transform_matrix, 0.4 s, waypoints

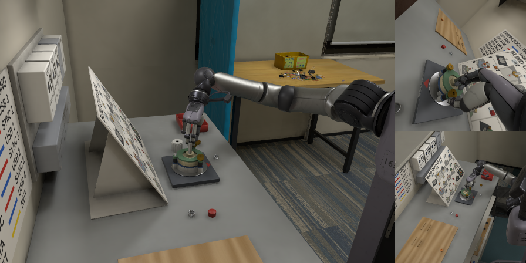R 369 -479 83, 10 7 -99, 80 58 12, 26, tips 13 20 104, 20 59 105, 6 59 105, -8 34 53. Base. Camera 872 262 546, -51 -74 -43, -83 56 4
matrix: -0.586 0.804 0.097 0.369 0.810 0.582 0.068 -0.479 -0.002 0.119 -0.993 0.083; gripper: 0.026; thumb: 0.013 0.020 0.104; index: 0.020 0.059 0.105; middle: 0.006 0.059 0.105; ring: -0.008 0.034 0.053
base: 0.000 0.000 0.000

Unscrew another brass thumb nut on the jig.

matrix: 0.300 0.947 0.117 0.368 0.954 -0.298 -0.035 -0.479 0.002 0.122 -0.993 0.084; middle: 0.005 0.059 0.105; ring: -0.008 0.034 0.055
